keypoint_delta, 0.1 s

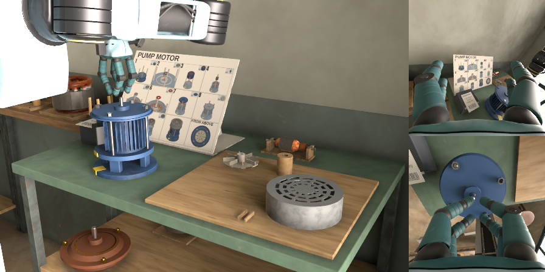R -225 244 1122, 0 100 0, 73 0 -68, 8, tips 19 -12 131, 19 12 131, -19 12 131, -19 -12 131. L -516 68 1336, 93 7 35, 35 -31 -88, 112, tips 19 66 131, 19 -66 131, -19 -66 131, -19 66 131. Base. Camera 472, 0 32 95, 100 1 0

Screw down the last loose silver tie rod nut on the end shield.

R543500487489501485512501515t500500500i500500500m500500500r500501500 L500500500500500500500500500 B500500500
